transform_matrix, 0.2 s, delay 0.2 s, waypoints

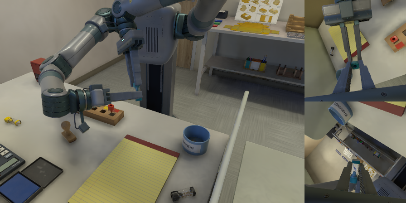R 555 119 159, -72 66 -19, -48 -68 -55, 21. L 530 108 195, 47 32 -82, -48 -69 -54, 21. Base. Camera 1122 355 531, -80 -25 -54, -30 95 1
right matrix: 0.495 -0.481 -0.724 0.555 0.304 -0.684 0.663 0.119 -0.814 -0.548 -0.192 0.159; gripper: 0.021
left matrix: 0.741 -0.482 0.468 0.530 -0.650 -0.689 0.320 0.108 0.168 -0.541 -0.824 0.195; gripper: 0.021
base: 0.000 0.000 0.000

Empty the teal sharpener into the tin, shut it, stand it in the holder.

right matrix: 0.466 -0.483 -0.741 0.550 0.329 -0.682 0.653 0.116 -0.821 -0.548 -0.159 0.168; gripper: 0.000
left matrix: 0.738 -0.477 0.478 0.534 -0.652 -0.687 0.321 0.112 0.176 -0.548 -0.818 0.186; gripper: 0.000
